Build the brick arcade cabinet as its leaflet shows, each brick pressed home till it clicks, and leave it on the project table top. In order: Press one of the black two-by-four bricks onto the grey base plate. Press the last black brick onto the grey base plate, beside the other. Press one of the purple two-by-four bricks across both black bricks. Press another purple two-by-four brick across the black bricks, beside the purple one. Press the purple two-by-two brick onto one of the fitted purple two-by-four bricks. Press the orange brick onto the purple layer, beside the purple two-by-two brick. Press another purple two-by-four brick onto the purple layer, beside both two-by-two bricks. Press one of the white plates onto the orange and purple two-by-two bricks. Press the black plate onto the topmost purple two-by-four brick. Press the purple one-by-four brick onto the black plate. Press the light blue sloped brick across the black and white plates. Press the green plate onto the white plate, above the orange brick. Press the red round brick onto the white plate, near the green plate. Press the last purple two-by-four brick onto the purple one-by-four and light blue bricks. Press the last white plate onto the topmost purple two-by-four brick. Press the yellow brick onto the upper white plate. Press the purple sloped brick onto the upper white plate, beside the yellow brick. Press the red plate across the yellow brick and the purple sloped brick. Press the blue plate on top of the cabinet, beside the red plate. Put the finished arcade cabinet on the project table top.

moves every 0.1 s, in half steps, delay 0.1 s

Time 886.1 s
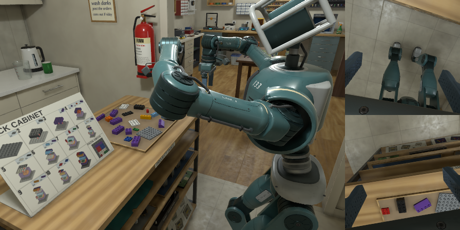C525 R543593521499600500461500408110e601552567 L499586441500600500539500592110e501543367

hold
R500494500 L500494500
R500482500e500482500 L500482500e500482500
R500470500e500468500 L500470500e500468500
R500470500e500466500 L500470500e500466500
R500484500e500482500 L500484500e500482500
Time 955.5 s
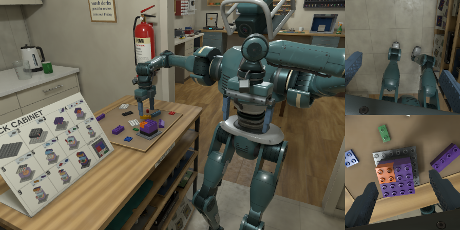C525 R465623525500600499555501583073e498573593 L552580402500600500424500565110e623537380

R449518593500486500500e555514528
R449520593500484500500e546508521
R448520595502484501500e538502517
R451520594502486501500e531500513
R451520594502486501500e522502509
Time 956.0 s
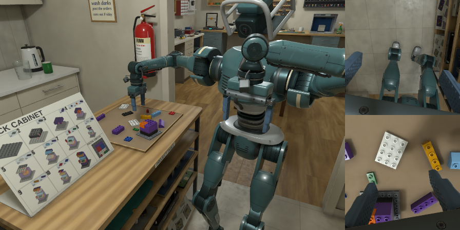C525 R452628549500600499544501590073e509575598 L552580402500600500424500565110e623537380

R450520596502484501500e513504504
R449520593500484500500
R449520593500486500500
R450520596502486501500e488496496
R449520593501484503500e483502494
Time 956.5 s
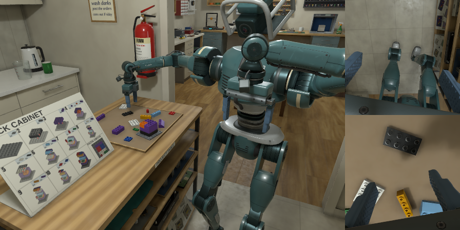C525 R439633574500600499531501595073e510575599 L552580402500600500424500565110e623537380

R449520593501484503500e476504490
R450520591501484503500e470500488
R453520586502486501500e460502482
R457520577502488501500
R467520553500490500500
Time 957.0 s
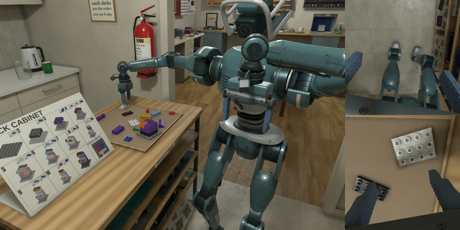C525 R427639597500600499519501598073e502575595 L552580402500600500424500565110e623537380

R480518530
R489510513502496501500
hold
hold
hold
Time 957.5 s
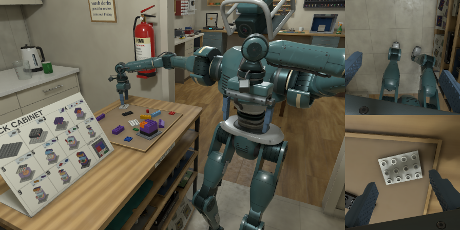C525 R425641601500600500516500599073e498575593 L552580402500600500424500565110e623537380

R500514500
R500528500
R500536500
R498534499
R500526500
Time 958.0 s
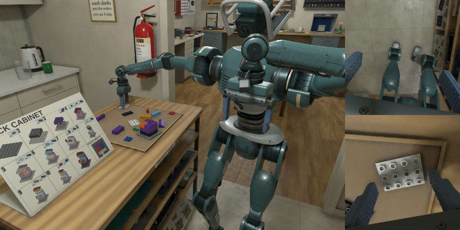C525 R425648601500600500516500599073e497576592 L552580402500600500424500565110e623537380

R500516500
hold
hold
hold
R501500498500500500460
R500500500500500500460
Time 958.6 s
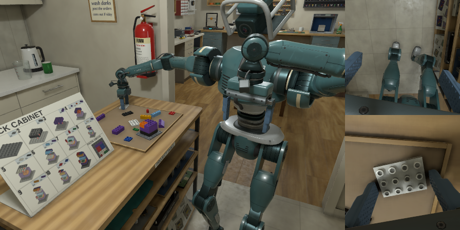C525 R425650601500600500516500599073e497576592 L552580402500600500424500565110e623537380

R500500500500500500460
R500500500500500500460
R500500500500500500490
R500500500500500500490
R500500500500500500490
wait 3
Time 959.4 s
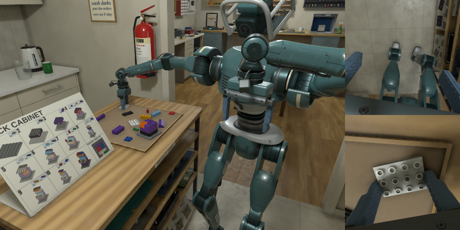C525 R425650601500600500516500599063e497576592 L552580402500600500424500565110e623537380

hold
R505490489500502500500
R513480473500504500500e522500513
R527474446500508500500e537500521
R539472421500514500500e547500523
R546472407500516500500e541498521
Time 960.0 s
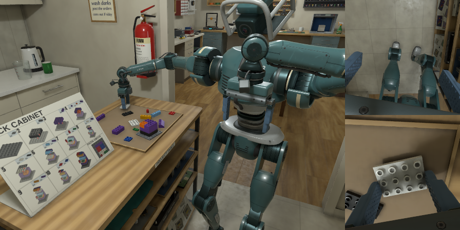C525 R430645591499600500521500598063e504576596 L552580402500600500424500565110e623537380

R548474403498516499500e535500515
R547476401498518499500
R547476401498518499500
R549476402498518499500e509496504
R549476402498518499500e500500500
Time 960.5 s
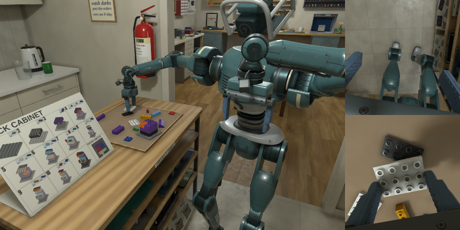C525 R442638566499600500536500593063e510575599 L552580402500600500424500565110e623537380

R548476399498518499500e489504495
R546476398498516499500e481498493
R548476399498516499500e474498489
R550476400499518497500e463496484
R547474401499518497500e454494479
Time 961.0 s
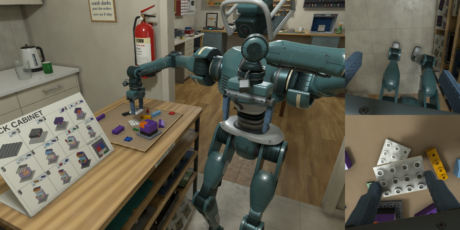C525 R455631540499600500550501586063e505575597 L552580402500600500424500565110e623537380

R546476402498518499500e450492475
R545482410498516499500e445494466
R541488418500514500500e446492469
R529500443500510500500
R517508466498506499500
